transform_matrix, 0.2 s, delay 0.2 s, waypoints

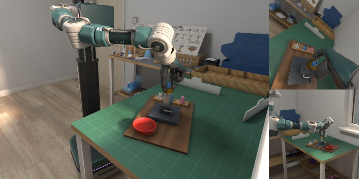R 632 102 941, -1 1 -100, -24 97 2, 34, tips 16 23 124, 24 72 125, 7 72 126, -10 43 56, -22 42 51. Camera 1063 -342 1179, -77 51 -39, 54 84 4
matrix: -0.972 -0.236 -0.008 0.632 -0.236 0.972 0.014 0.102 0.005 0.015 -1.000 0.941; gripper: 0.034; thumb: 0.016 0.023 0.124; index: 0.024 0.072 0.125; middle: 0.007 0.072 0.126; ring: -0.010 0.043 0.056; little: -0.022 0.042 0.051

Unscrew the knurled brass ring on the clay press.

matrix: -0.999 0.047 -0.001 0.632 0.047 0.999 0.011 0.103 0.002 0.011 -1.000 0.942; gripper: 0.040; thumb: 0.017 0.020 0.124; index: 0.024 0.075 0.125; middle: 0.007 0.076 0.126
